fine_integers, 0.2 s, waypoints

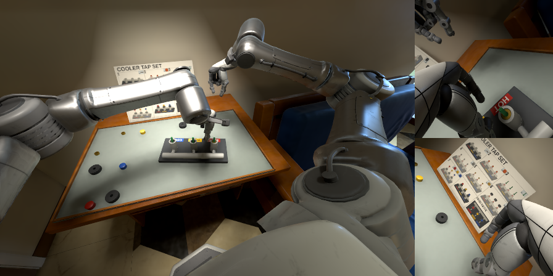R 609 -364 225, 0 0 -100, 97 26 0, 16, tips 15 28 134, 17 74 136, 7 47 80, -11 43 71. L 490 -258 117, 4 -4 -100, -74 67 -5, 15, tips 16 -29 122, 18 -73 124, 7 -47 79, -11 -43 71. Base. Camera 126 -44 508, 62 -35 -70, -49 -87 0
60864,-36382,22492,-19158,-24882,-3,1586,1488,2827,13428,1679,7351,13554,689,4716,8043,-1064,4323,7127,49027,-25778,11679,-12679,28527,-808,1508,1603,-2850,12236,1780,-7302,12367,687,-4654,7950,-1074,-4335,7129,0,0,0

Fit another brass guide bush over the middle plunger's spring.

60926,-36272,22498,-19163,-24887,26,1605,1501,2819,13431,1668,7321,13547,669,4658,8066,-1069,4397,7094,52495,-22116,12579,-13296,28239,-784,1519,1600,-2929,12236,1778,-7302,12362,688,-4675,7894,-1073,-4336,7142,-2,1,1
